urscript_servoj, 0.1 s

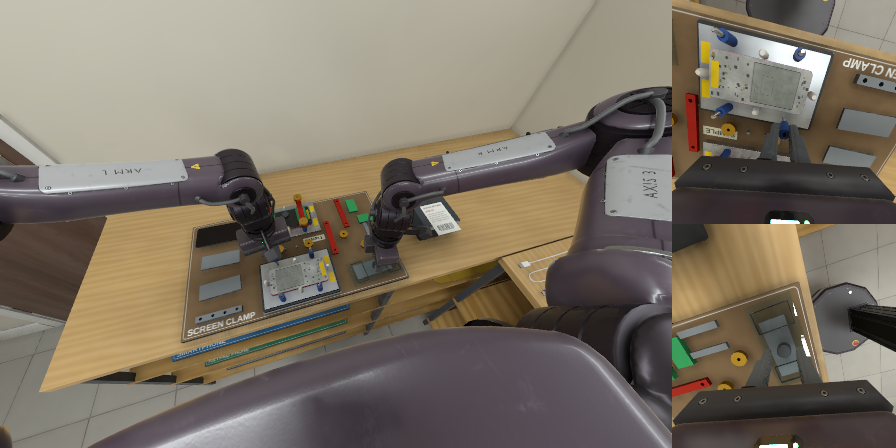R joints 105 52 -124 124 -66 -5 81, 368 -209 63, 0 0 -100, -98 20 0, 34. L joints 101 21 -114 101 -68 6 -4, 450 62 88, 0 0 -100, -13 99 0, 13. Torso joints 775. Base. Camera 127 -21 626, 57 -16 -81, -27 -96 0
servoj([1.8256, 0.9032, -2.1675, 2.1681, -1.1531, -0.0887, 1.4057]) # right
rq_move(176) # right
servoj([1.7695, 0.3663, -1.9889, 1.7593, -1.1955, 0.1126, -0.0648]) # left
rq_move(224) # left
set_torso([0.775])
set_base([0.000, 0.000, 0.0000])

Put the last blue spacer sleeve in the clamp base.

servoj([1.7671, 0.3623, -1.9894, 1.7514, -1.1945, 0.1134, -0.0681]) # left
rq_move(254) # left
set_base([0.000, 0.000, -0.0003])
